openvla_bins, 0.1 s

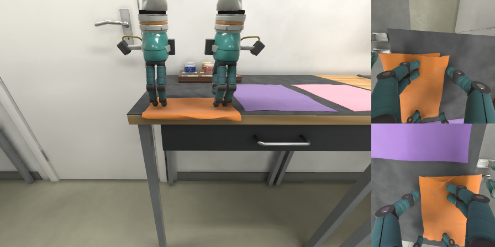R 88 -77 399, -1 81 59, 4 59 -81, 54, tips 0 -37 146, 12 33 146, -12 35 146. L -66 -78 401, 0 80 60, 0 -60 80, 54, tips 0 37 146, 12 -33 147, -12 -35 146. Base. Head 0 29. Camera 945, 0 -88 -48

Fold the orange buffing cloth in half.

128 128 127 128 128 128 114 128 128 128 128 128 128 128 128 128 128 129 126 128 128 128 115 128 128 128 128 128 128 128 128 128 128 128 128 128 128
